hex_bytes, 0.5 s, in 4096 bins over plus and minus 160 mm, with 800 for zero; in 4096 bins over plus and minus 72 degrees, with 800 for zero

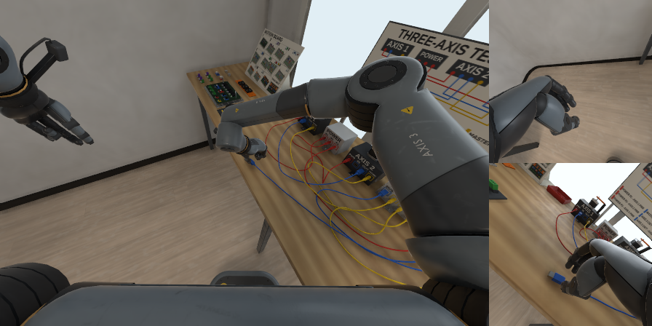R 37 515 438, 3 100 5, 82 -6 57, 26, tips 17 25 124, 25 68 124, 6 68 125, -13 40 66. L -397 275 298, 25 97 -1, 88 -23 -42, 19, tips 17 -29 123, 25 -65 124, 6 -65 124, -13 -40 67. Base. Camera 556, 0 78 62, 100 0 0

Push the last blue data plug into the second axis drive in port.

8447E79247FF8007F9BA7800800800800800800800800800800800800800800800800800800CEB800800800800800800800800800800800800800800800
